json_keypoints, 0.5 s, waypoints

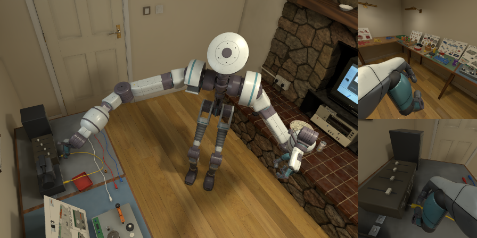R 695 -892 814, 36 -25 -90, -77 -62 -13, 0, tips 25 42 133, 27 68 136, 9 55 80. L 602 408 1117, 16 -55 -82, -96 -27 0, 14, tips 24 -34 133, 26 -83 135, 8 -54 93. Base. Camera 1554 66 2218, -72 -16 -68, -29 96 7
{"right": {"points": [652.3, -861.6, 921.8, 702.6, -885.5, 815.1, 687.2, -898.0, 812.5], "thumb": [25.0, 42.0, 133.3], "index": [27.3, 68.1, 136.2], "middle": [8.6, 55.4, 79.9]}, "left": {"points": [582.9, 474.6, 1215.3, 585.1, 403.4, 1117.2, 618.0, 412.7, 1117.2], "thumb": [24.3, -33.9, 133.0], "index": [25.9, -82.8, 134.9], "middle": [8.0, -54.0, 93.1]}, "base": [0.0, 0.0, 0.000]}

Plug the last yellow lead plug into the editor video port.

{"right": {"points": [660.7, -868.8, 922.2, 711.2, -893.3, 815.6, 695.8, -905.8, 813.0], "thumb": [26.0, 46.0, 131.3], "index": [28.3, 65.1, 134.2], "middle": [8.6, 55.4, 80.7]}, "left": {"points": [583.4, 474.7, 1214.9, 585.7, 403.5, 1116.9, 618.3, 412.6, 1116.9], "thumb": [24.3, -33.7, 133.0], "middle": [8.5, -54.0, 92.7]}}
